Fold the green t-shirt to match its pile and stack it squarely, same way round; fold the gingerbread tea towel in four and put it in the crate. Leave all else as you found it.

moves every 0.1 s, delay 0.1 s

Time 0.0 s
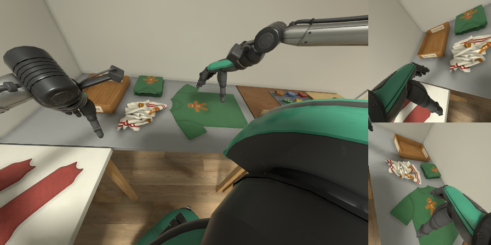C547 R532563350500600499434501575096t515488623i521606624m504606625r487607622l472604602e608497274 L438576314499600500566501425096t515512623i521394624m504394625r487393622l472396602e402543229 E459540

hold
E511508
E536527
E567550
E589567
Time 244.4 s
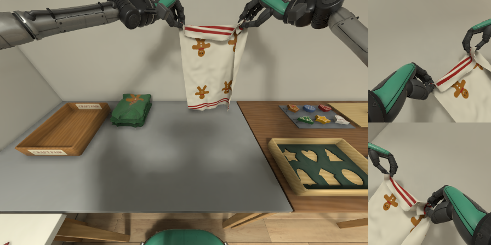C545 R555518397453564560460424550000t516544621i521559625m504558624r487554622l472556609e605535281 L495518396543564563464577447000t516454621i520443625m505445623r487448622l472446609e415514286 E500536

R488507496 L488506496
R488506495500499500500 L488506495
R486506494 L486506494499500500500e489498493
R486505493500499500500 L485506493e488494491
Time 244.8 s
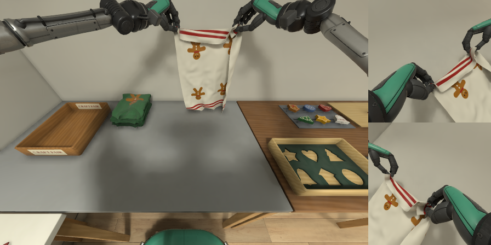C545 R549521395452564560459423550000t516544621i521559625m504558624r487554622l472556609e606536280 L490520394543564563464577447000t516454621i520443625m505445623r487448622l472446609e411515283 E500536

R484505492499499500500 L484505492499501500500e489491490
R484505492499498499500 L484505491499502501500e491484486
R483506492499498499500 L484507491
R483502491500498500500 L483502491
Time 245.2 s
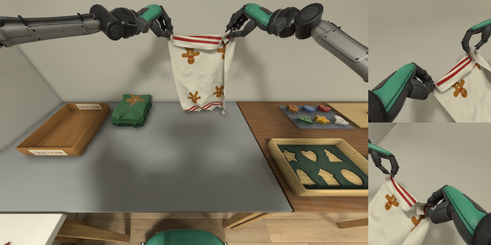C544 R543524392451565558458424550000t516544621i521559625m504558624r487554622l472556609e607537279 L483524392544565562462576447000t516454621i520443625m505445623r487448622l472446609e406512279 E500536

R484508490499498499500 L483509491499501501500e502468483
R484504492 L484504492499502501500
R486503493499498500500 L484501491
R488500492 L486501491499501500500e492493489
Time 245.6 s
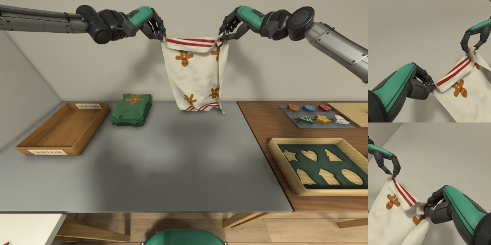C545 R536525388450566556456425550000t516544621i521559625m504558624r487554622l472556609e608536278 L476524387545566561461575447000t516454621i520443625m505445623r487448622l472446609e406500273 E500536

R488502492499498499500 L488504493499501500500e492501494
R490502494 L489502494e494499494
R493502496 L494502496499501501500e497499497
R497500498 L497501498e498500498
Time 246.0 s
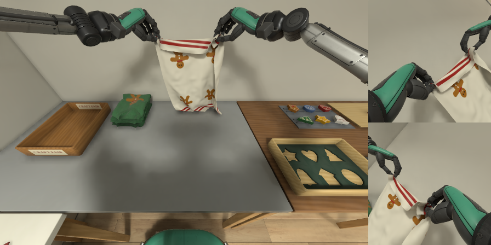C545 R532526386450567555455426549000t516544621i521559625m504558624r487554622l472556609e608536278 L473526385545567559460574447000t516454621i520443625m505445623r487448622l472446609e403501270 E500536

R499500499 L499500499e499500499
Le499500499
hold
hold
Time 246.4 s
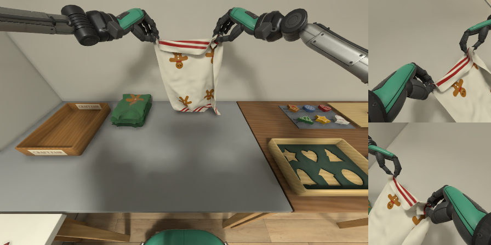C545 R532526386450567555455426549000t516544621i521559625m504558624r487554622l472556609e608535278 L472526385545567559459574447000t516454621i520443625m505445623r487448622l472446609e403501270 E500536

hold
hold
hold
hold
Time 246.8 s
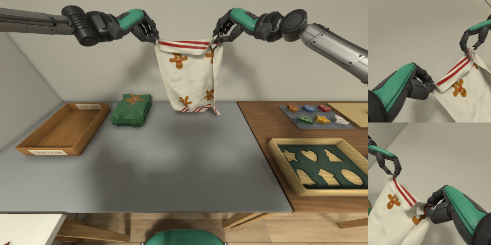C545 R532527386450567555455426549000t516544621i521559625m504558624r487554622l472556609e608535278 L472526385545567559459574446000t516454621i520443625m505445623r487448622l472446609e403501270 E500536

hold
hold
hold
R499500498 L499501498
R498501496500499500500 L498502496
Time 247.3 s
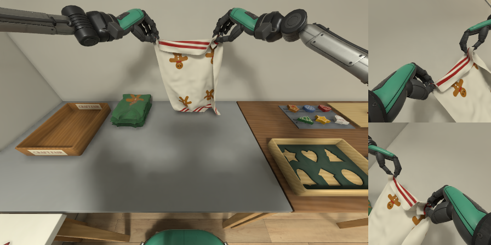C545 R531527385450567555455426549000t516544621i521559625m504558624r487554622l472556609e608535278 L472527385545567559459574447000t516454621i520443625m505445623r487448622l472446609e402501270 E500536

R497503493500498500500 L496503493500501500500
R496505491500498499500 L495504490500502500500
R495506488500497499500 L494506488500502501500
R493507485499497499500 L493507486499502501500
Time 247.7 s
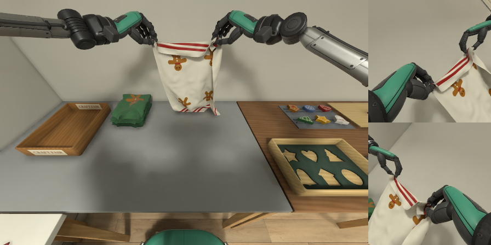C545 R530529382449567553453426548000t516544621i521559625m504558624r487554622l472556609e610537277 L470529381546567558458574447000t516454621i520443625m505445623r487448622l472446609e399502268 E500536

R492509484499496500500 L491509484499502501500e487505489
R492510483499496499500 L491510482499503500500e486506488
R491511482499496499500 L491511482499503500500e486507488
R491510481499495499500 L492510481499504501500e487505487
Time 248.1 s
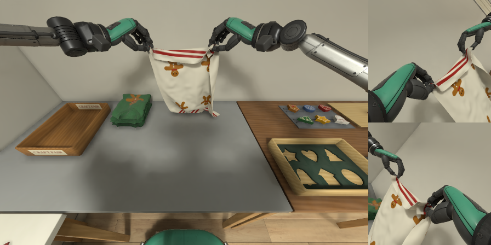C545 R527533375447569549449427546000t516544621i521559625m504558624r487554622l472556609e612538274 L467533374547568555456573448000t516454621i520443625m505445623r487448622l472446609e394504263 E500536

R491512481499495499500 L491512481499504501500e488506487
R492512482499495499500 L491512482499503501500e489505487
R492512483499495499500 L492512483499503501500e489506487
R493510484499495499500 L493510484499504501500e491505489
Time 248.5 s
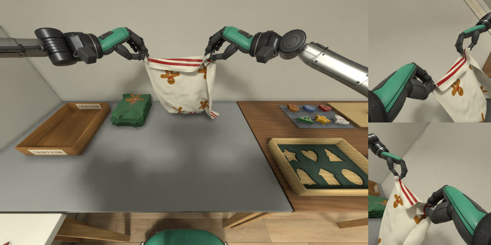C545 R523538367444570545445429543000t516543621i521559625m504558624r487554622l472556609e614540272 L463537366549570553452572449000t516454621i520443625m505445623r487448622l472446609e389507257 E500536

R493512484499496499500 L493513484498504502500e491506489
R494514484498495498500 L494513484498504502500e492506490
R494515483498495498500 L494515483498504502500e492507490
R493518483498494498500 L493517483498504502500e492508490
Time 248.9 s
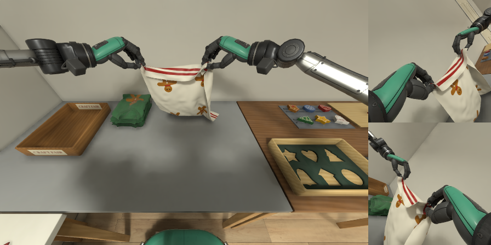C545 R520544360443572539441431541000t516543621i521559625m504558624r487554622l472556609e616542269 L461543359550572548448569450000t516454621i520443625m505445623r487448622l472446609e385510253 E500536

R493518482499494497500 L493519482498505502500e492509490
R493519482499493497500 L493519482498505502500e493509491
R493520482498493497500 L493520482498505503500e493509490
R494520483498494497500 L494519483498505503500e493511491
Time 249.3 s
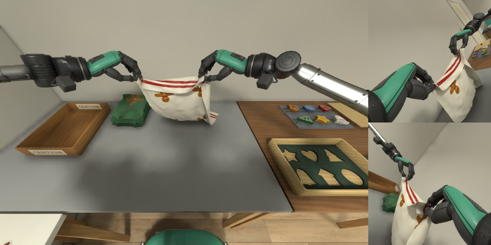C545 R518552352443575533434434537000t516543621i521559625m504558624r487554622l472556609e617545267 L458552351551575543442566452000t516454621i520443625m505445623r487448622l472446609e382514248 E500536

R495518484498494497500 L495518484498505502500e493512491
R495516485499495498500 L495516485498505502500e494511492
R495515487499495498500 L495515487498504502500e495508492
R496512490499496498500 L496512490499503502500e497506495
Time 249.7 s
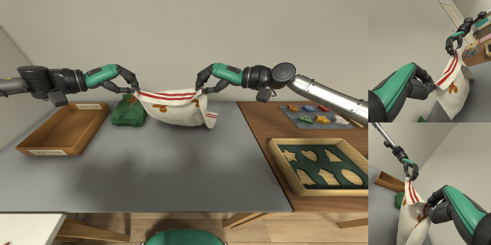C545 R516559345443578527430437533000t516543621i521559625m504558624r487554622l472556609e618548266 L456559345551578537437563454000t516454621i520443625m505445623r487448622l472446609e379519245 E500536

R498509493499497498500 L498508493499502501500e497505495
R499505495499498499500 L499505495499502501500e498506498
R499502497
hold
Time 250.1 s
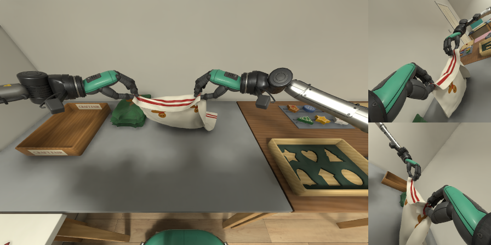C545 R515562343443579524428438531000t516543621i521559625m504558624r487554622l472556609e618548266 L455562342551579535435562455000t516454621i520443625m505445623r487448622l472446609e378522244 E500536

R500500500
L500500500
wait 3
R500502497 L500502497
R500505494500499499500 L500504494500501500500
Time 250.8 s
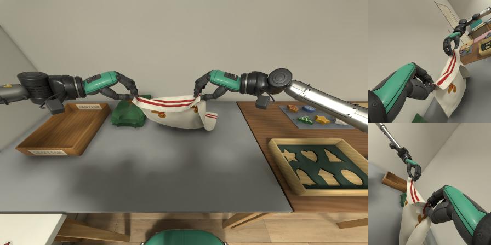C545 R515563343443579524428438531000t516543621i521559625m504558624r487554622l472556609e618549265 L455563342551579535435562455000t516454621i520443625m505445623r487448622l472446609e378522243 E500536

R500509489500498499500 L501508489500502501500e497510495
R500512484499497499500 L501512484499503501500e495513490
R501515480499497498500 L501516480499504502500e494517488
R501517478499496498500 L501517478499505502500e494517487
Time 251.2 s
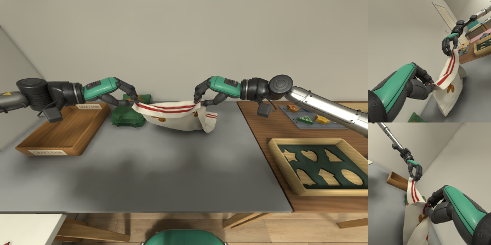C545 R515567337444580522425440529000t516543621i521559625m504558624r487554622l472556609e620549262 L456567336551580532432560457000t516454621i520443625m505445623r487448622l472446609e376527239 E500536

R501519477499496498500 L501519476499505502500e495517486
R501520476499496497500 L501519476498505502500e497516486
R500519476499495497500e506498489 L501519476498505502500
R500518477499495498500 L500518478499505502500
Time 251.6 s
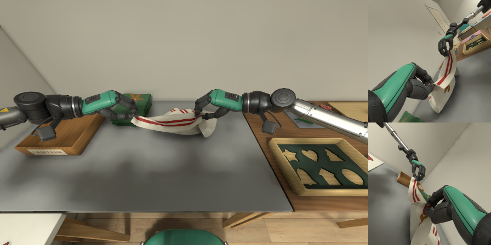C545 R516575326446582517422443525000t517543621i521559625m504558624r487554622l472556609e622549257 L456575326550582527428557461000t516454621i520443625m505445623r487448622l472446609e375533233 E500536

R501517479499495498500 L501516479499506502500
R501518480499496497500 L501517480498506503500
R500516481499496497500 L501517480498506503500
R500516480499495497500 L501517480499505503500
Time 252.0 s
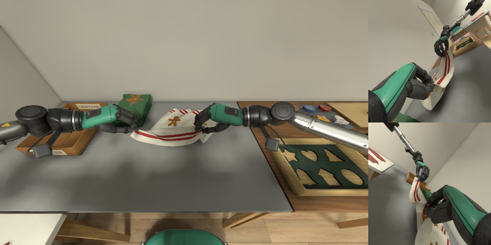C545 R516583318448584513418446521000t517543621i521559625m504558624r487554622l472556609e624550253 L456583317549584522423554466000t516454621i520443625m505445623r487448622l472446609e374537230 E500536

R500517479499495497500 L500516480499505502500e498505491
R500517479499495497500 L501516479499506502500e499502493
R500517480499495497500 L501516480499507503500e499500495
R500517481499494497500 L501517480499507504500e499503496
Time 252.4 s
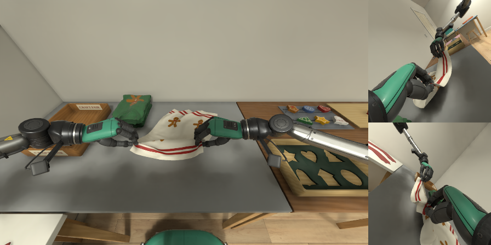C545 R516591309450586509415450515000t517543621i521559625m504558624r487554622l472556609e625551251 L457591309548586517419551472000t516454621i520443625m505445623r487448622l472446609e374540227 E500536

R500516481500495497500 L500516482499506503500e499502496
R500515481500495497500 L500516482499506503500e499501496
R500515481499495496500 L500515481499506503500e499500497
R500517481499494496500 L501516481499507504500e499500498
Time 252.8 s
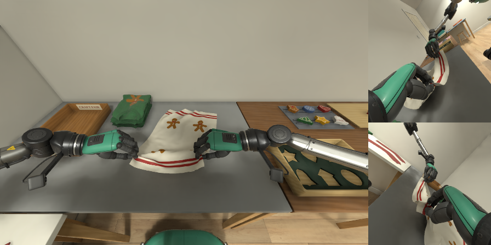C545 R516597301454589505412454509000t517543621i521559625m504558624r487554622l472556609e625551249 L457597300545588511414547479000t516454621i520443625m505445623r487448622l472446609e374540225 E500536

R499517481500494496500 L501517481499507504500e499500499
R499516482500494496500 L501516482499507504500e499500500
R500512486500495497500 L500512486499505503500e500500500
R500508490499497498500 L500508490500504502500e500500500
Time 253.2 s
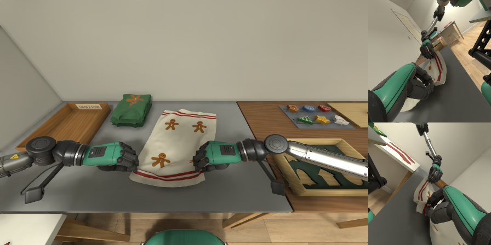C545 R517604293458591501409458502000t517543621i521559625m504558624r487554622l472556609e625552249 L457603293541591506410542486000t516454621i520443625m505445623r487448622l472446609e374539224 E500536

R500504495 L500504495e500500501
R500501498500499499500 Le500499501
hold
hold
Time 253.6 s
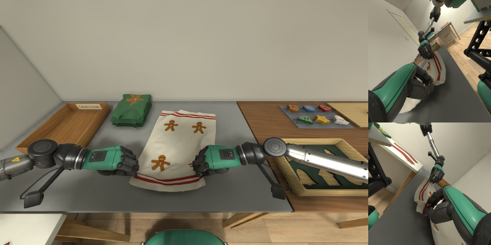C545 R517605292460592500408460500000t517543621i521559625m504558624r487554622l472556609e625552249 L457605291541591506410541488000t516454621i520443625m505445623r487448622l472446609e374539224 E500536

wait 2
R500501500500500499500 L500501500500500501500
R499504500500501498500 L500503501
R498507499500501495500 L499506501500501501500
R498510498500500493500 L498509501499501502500
